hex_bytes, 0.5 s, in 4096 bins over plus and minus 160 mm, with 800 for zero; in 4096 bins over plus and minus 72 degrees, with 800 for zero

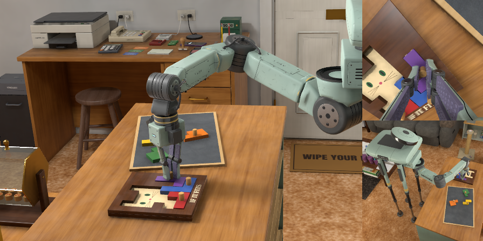R -71 713 1457, 0 100 0, 81 0 59, 11. Base. Camera 757, -2 36 93, 100 6 0

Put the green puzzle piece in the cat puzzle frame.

8028007DB800800800D28800800800
